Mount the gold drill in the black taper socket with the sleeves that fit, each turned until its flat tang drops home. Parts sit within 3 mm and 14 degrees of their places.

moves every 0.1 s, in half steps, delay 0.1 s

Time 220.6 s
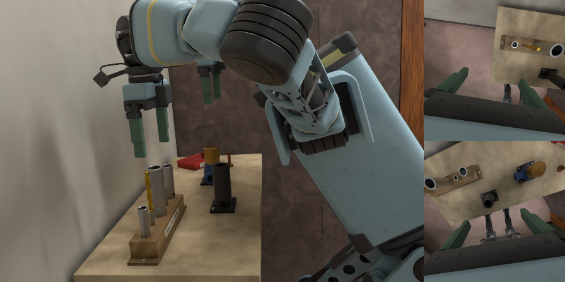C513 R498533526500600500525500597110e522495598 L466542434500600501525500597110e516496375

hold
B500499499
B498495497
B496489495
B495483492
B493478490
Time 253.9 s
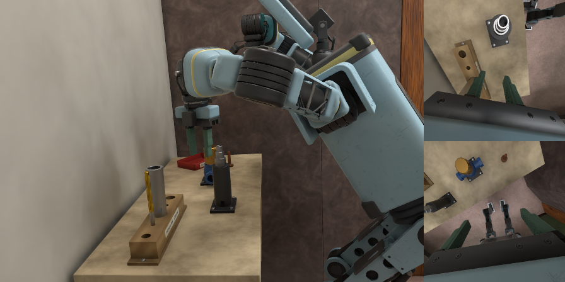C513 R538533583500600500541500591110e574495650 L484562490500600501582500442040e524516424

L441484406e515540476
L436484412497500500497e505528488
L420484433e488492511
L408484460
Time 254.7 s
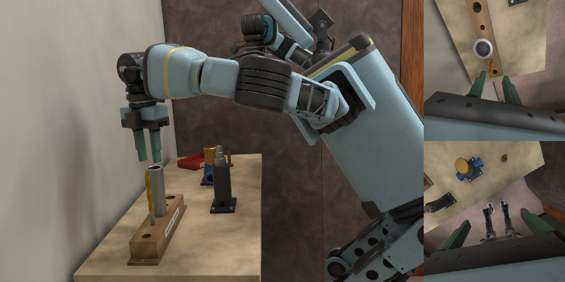C513 R538533583500600500541500591110e574495650 L456557468501600500582499442037e520513428

hold
hold
hold
L498524496
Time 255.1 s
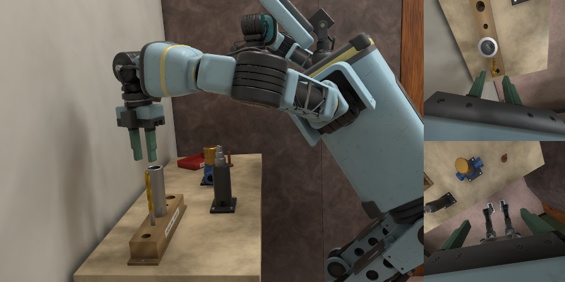C513 R538533583500600500541500591110e574495650 L455556468500600500582500442037e520513429

L498550493
L498562493
L498558499
L500552500
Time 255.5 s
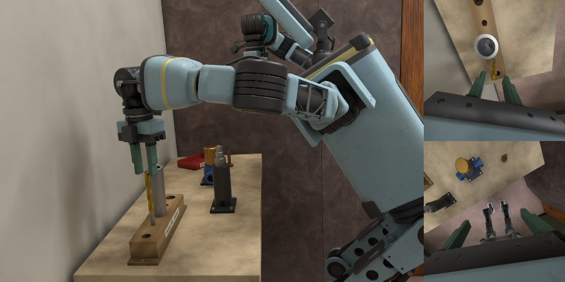C513 R538533583500600500541500591110e574495650 L455568467500600500582500443037e520517427

L500544500
L500526500502500501500
hold
L500500500
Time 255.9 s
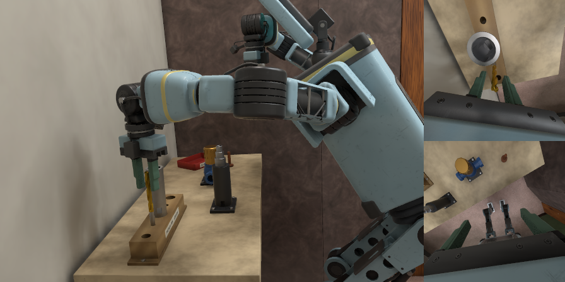C513 R538533583500600500541500591110e574495650 L455574467500600500582500443037e520519426

L500500500500500500463
L500500500
hold
hold
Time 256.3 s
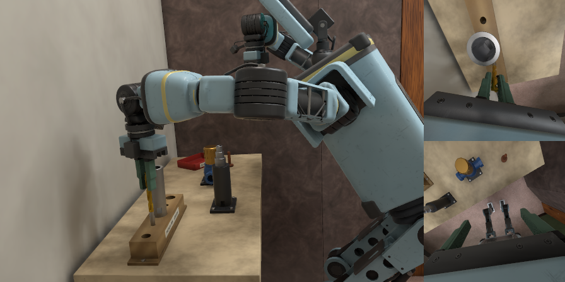C513 R538533583500600500541500591110e574495650 L455574467500600500582500443011e520519426

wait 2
L500496500
L500474500500496500500
L500446500500490500500
L502420501500486500500
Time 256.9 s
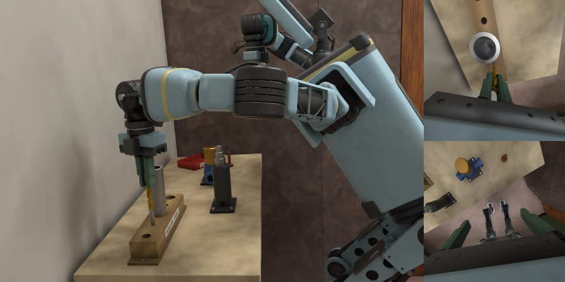C513 R538533583500600500541500591110e574495650 L454569467500600500584501445011e520517426

L508406499500482500500
L531410495499480502500
L558424494500478500500
L577442506500478500500
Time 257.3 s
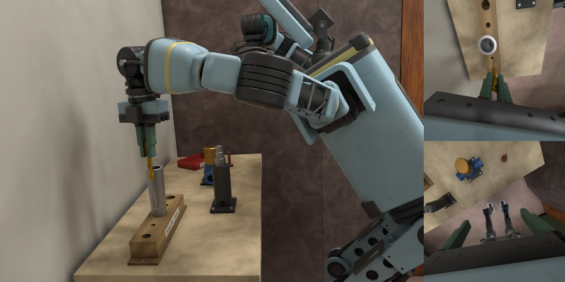C513 R538533583500600500541500591110e574495650 L461550467499600500591501458011e524514425

L583452527498478499500
L570460553498480499500
L559462575501482498500
L551464584501482498500e493456526
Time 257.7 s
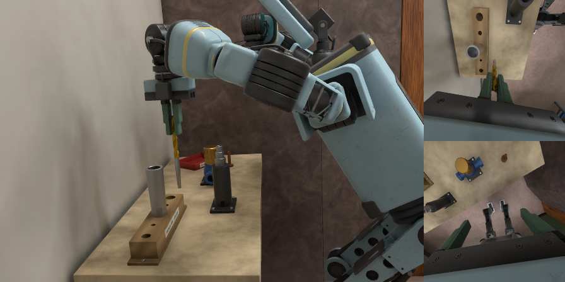C513 R538533583500600500541500591110e574495650 L476541477499600500596501472011e527510424

L551464584501480498500
L551464584501480498500
L550462586500482500500
L550462586500482500500
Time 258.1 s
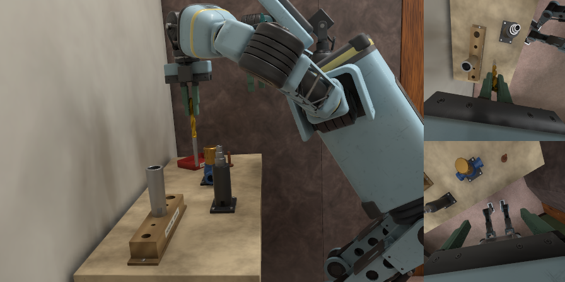C513 R538533583500600500541500591110e574496650 L487533494499600500599500486011e526498432

L550462586500480500500
L549464584501480498500
L547468580501482498500
L535486560503486500500
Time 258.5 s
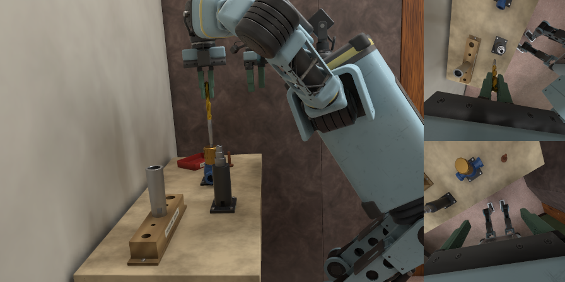C513 R538533583500600500541500591110e574496650 L497525512500600499600500500011e527485443

L521504537502488501500
L508508515
L502504504
hold
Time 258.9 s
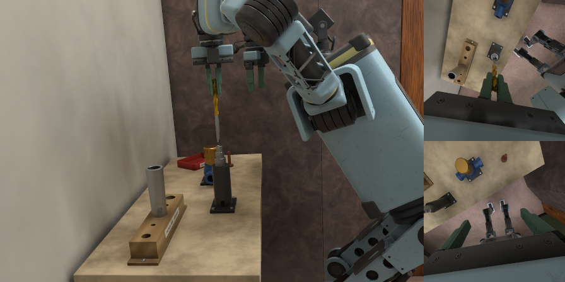C513 R538533583500600500541500591110e574496650 L500526517499600500600501506011e528482446

hold
hold
L500512500
L500524500
L500538500
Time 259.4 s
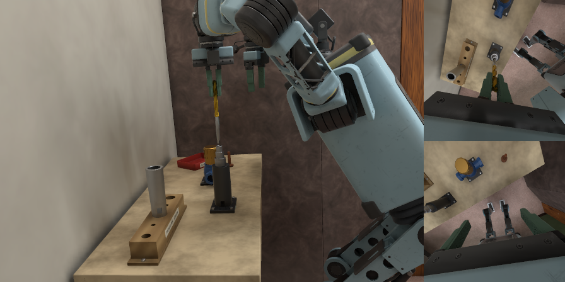C513 R538533583500600500541500591110e574496650 L500528517499600500600501505011e527483446

L500550500
L499556502
L500554503
L502542501
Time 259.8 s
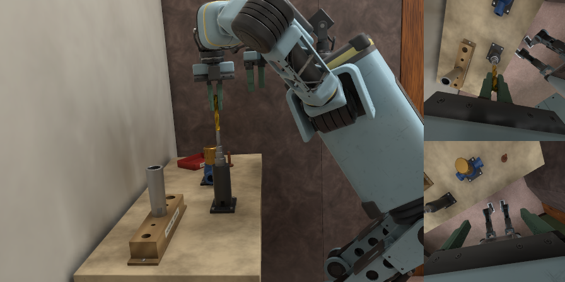C513 R538533583500600500541500591110e574496650 L500540518499600500600501505011e525486445

L500528500501496498500
L500512500501480498500
L500508500500462500500
L500508500500452500500e504494501
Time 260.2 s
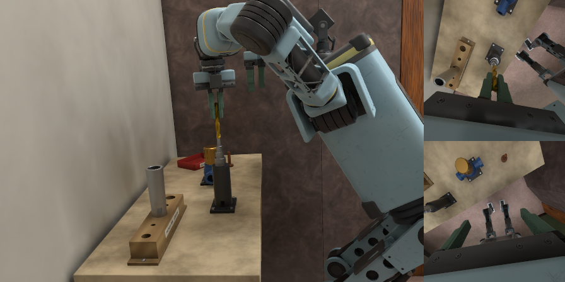C513 R538533583500600500541500591110e574496650 L500543518499600500598501520011e525486445

L500506500500454500500
L498506499500464500500
L500506500500476500500
L500506500500482500500
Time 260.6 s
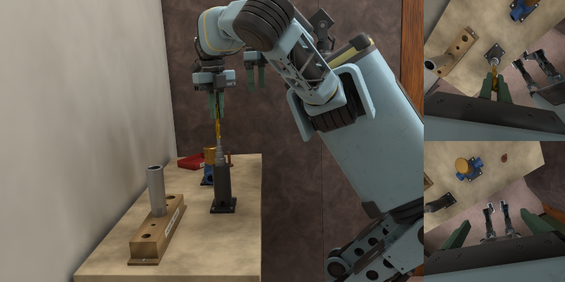C513 R538533583500600500541500591110e574496650 L500543518499600500589501545011e526484445

L500500500500484500500
L500498500500484500500
L500498500500482500500
L500498500500470500500
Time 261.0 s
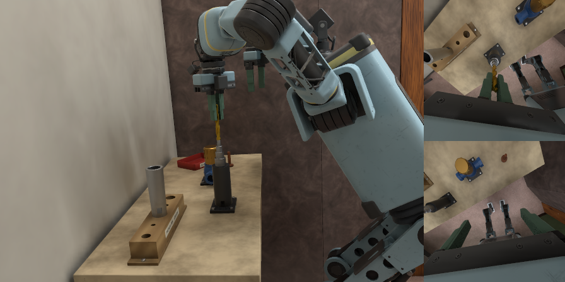C513 R538533583500600500541500591110e574495650 L500544518500600500583500556011e527483446

L500498500500458500500
L500498500500454500500e506492502
L500498500500450500500e497504497
L500500500500438500500
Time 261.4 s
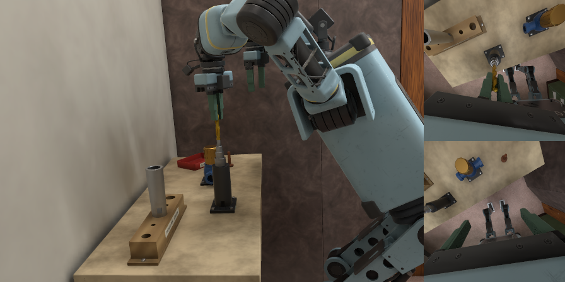C513 R538533583500600500541500591110e574495650 L500543518500600500560500580012e528482446

L500500500500518500500e502496501
hold
hold
hold
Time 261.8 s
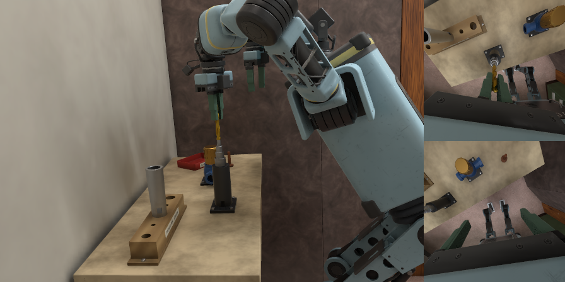C513 R538533583500600500541500591110e574495650 L500544518500600500566500575011e528482446

hold
L500500500500504500500
L500500500501508498500
L500502500501510498500
L500502500500508500500
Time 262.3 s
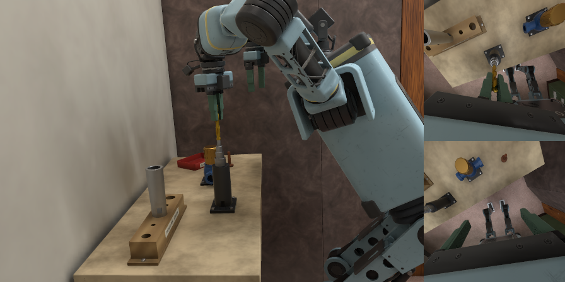C513 R538533583500600500541500591110e574495650 L500544518500600500569500572011e527482446

L500502500500508500500
L500502500500510500500
L500502500500510500500
L500502500500508500500
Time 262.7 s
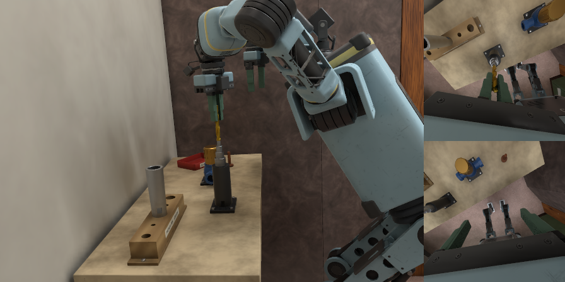C513 R538533583500600500541500591110e574495650 L500544518500600500574500567011e527483446

hold
L500504500500502500525
hold
L500502500
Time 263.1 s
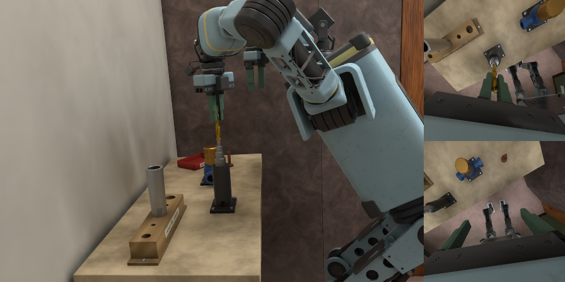C513 R538533583500600500541500591110e574495650 L500545518500600500576500565025e526483446

hold
L500496500
L500478500
L500458500
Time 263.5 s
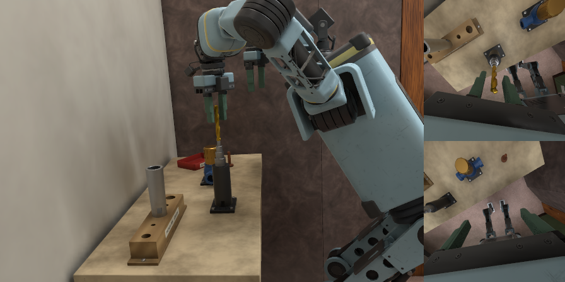C513 R538533583500600500541500591110e574495650 L500544518500600500576500565036e527483446

L500434500
L501420498
L510418488
L520426477
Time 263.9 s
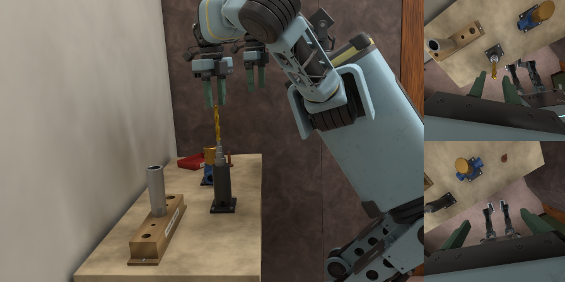C513 R538533583500600500541500591110e574495650 L500529517500600500576500565036e531479446

L521448473
L518468476
L512486486
hold
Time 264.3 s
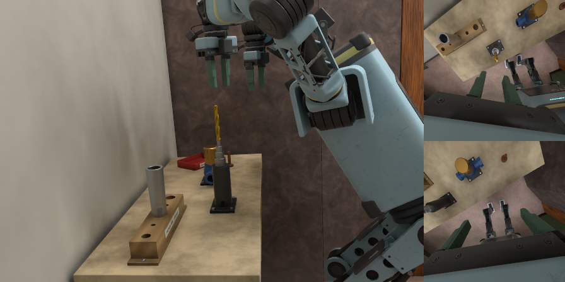C513 R538533583500600500541500591110e574495650 L505519512500600500576500565036e535479443

hold
hold
hold
hold
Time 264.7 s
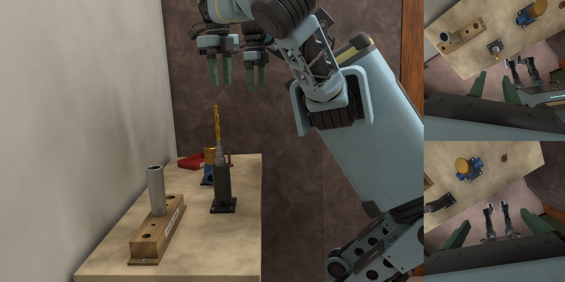C513 R538533583500600500541500591110e574495650 L505519512500600500576500565036e535479443

hold
hold
hold
hold
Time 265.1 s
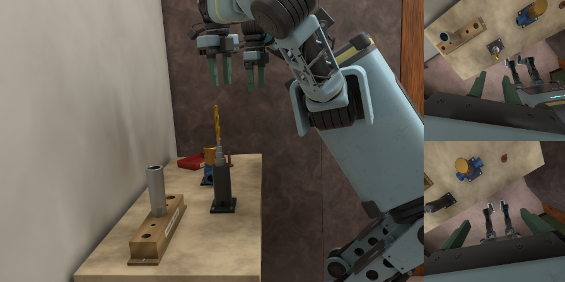C513 R538533583500600500541500591110e574495650 L505519512500600500576500565036e535479443

hold
hold
hold
hold
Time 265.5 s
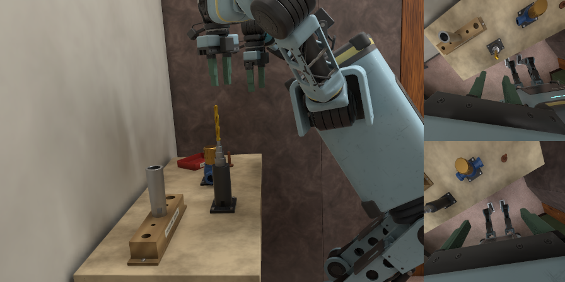C513 R538533583500600500541500591110e574495650 L505519512500600500576500565036e535479443

done
